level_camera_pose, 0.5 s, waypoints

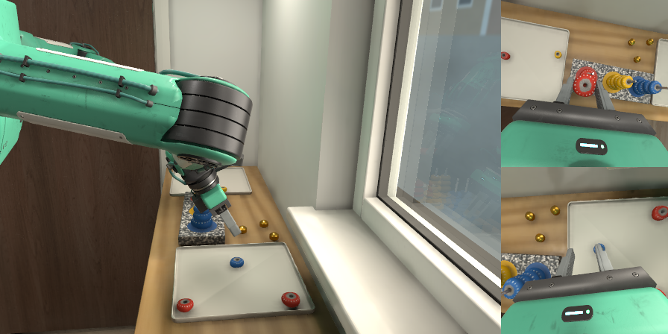R -33 425 883, 47 87 15, 29 1 -96, 41. L -170 344 1223, 50 87 5, 11 0 -99, 42. Base. Camera 516, 1 30 95, 100 -2 0
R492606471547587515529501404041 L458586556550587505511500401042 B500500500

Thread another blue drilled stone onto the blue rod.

R495611462547587514528501404041 L458584551550586504510499401032
